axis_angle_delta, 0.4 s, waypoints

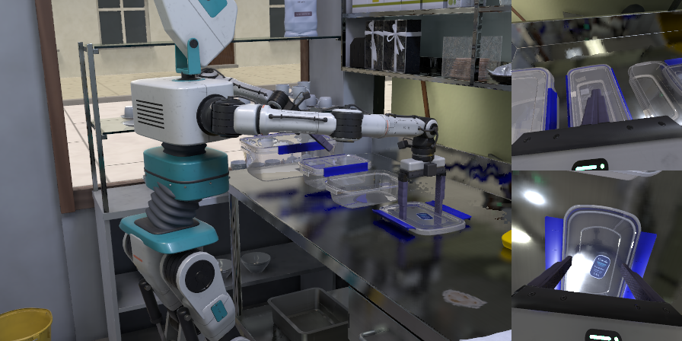R 565 -488 24, 0 0 -100, 96 -27 0, 118. L 639 -15 141, 63 -34 -70, -36 -92 13, 0. Camera -808 -1502 592, 58 78 -25, 80 -60 -3

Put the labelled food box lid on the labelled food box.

right position: 0.0 0.0 1.3; rotation: -0.63 -0.74 0.24 0.1; gripper: 12.1
left position: 0.0 0.0 0.0
